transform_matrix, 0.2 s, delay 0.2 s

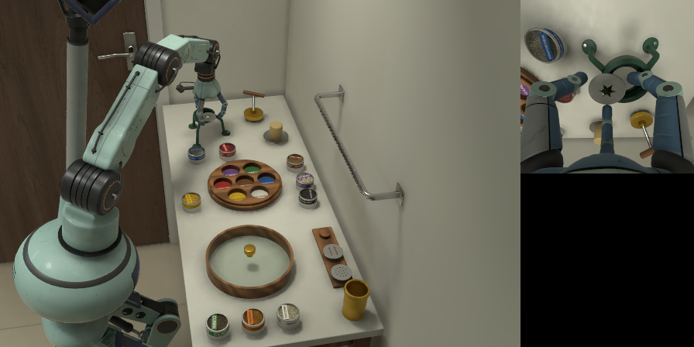R 315 537 103, -1 0 -100, 52 86 -1, 66, tips 0 -41 147, 35 20 146, -36 20 146. Base. Camera 152 -1235 1247, 15 77 -62, 98 -18 2
matrix: -0.857 0.516 -0.007 0.315 0.516 0.857 -0.001 0.537 0.005 -0.005 -1.000 0.103; gripper: 0.066; thumb: 0.000 -0.041 0.147; index: 0.035 0.020 0.146; middle: -0.036 0.020 0.146
base: 0.000 0.000 0.000

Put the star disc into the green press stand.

matrix: -0.857 0.516 -0.007 0.315 0.516 0.857 -0.001 0.537 0.005 -0.004 -1.000 0.103; gripper: 0.056; thumb: 0.000 -0.035 0.147; index: 0.031 0.018 0.146; middle: -0.032 0.018 0.146
